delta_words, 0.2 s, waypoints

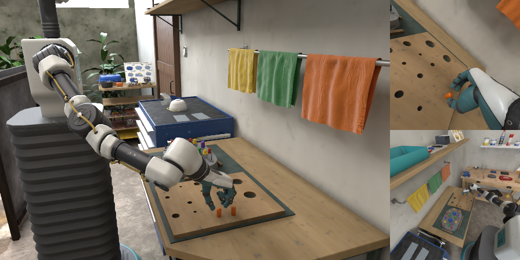R 61 475 748, 6 100 3, 91 -7 40, 24, tips 15 27 124, 24 66 125, 7 66 125, -10 40 66, -22 39 59. Base. Camera 535, -1 31 95, 100 2 0

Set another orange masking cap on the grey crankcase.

R right 1 down 11 close 1t500503500i500498500m500498500r500500500l501500500 B500500500
